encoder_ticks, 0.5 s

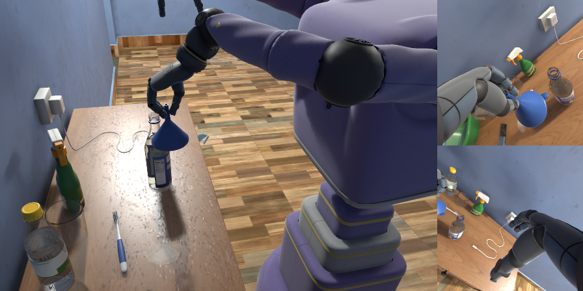R joints 111 43 -71 101 75 -97 55, 531 -212 447, 0 0 -100, 100 0 0, 83, tips 17 -11 104, 26 92 107, 7 92 107. L joints 106 18 -94 85 65 -76 71, 602 54 296, 0 1 -100, -100 -1 0, 4, tips 17 -29 105, 26 -48 107, 7 -48 107. Torso joints 344. Camera 640 724 640, -19 -81 -55, -98 21 2
3312,2536,1242,3200,2904,946,2672,83,17,-11,104,26,92,107,7,92,107,3259,2250,973,3014,2790,1178,2860,4,17,-29,105,26,-48,107,7,-48,107,344

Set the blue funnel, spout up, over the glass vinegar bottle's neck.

3313,2535,1243,3199,2904,946,2672,83,17,-11,104,26,92,107,7,92,107,3289,2060,1004,2764,2835,1160,2784,0,18,-35,104,26,-45,105,7,-46,106,344
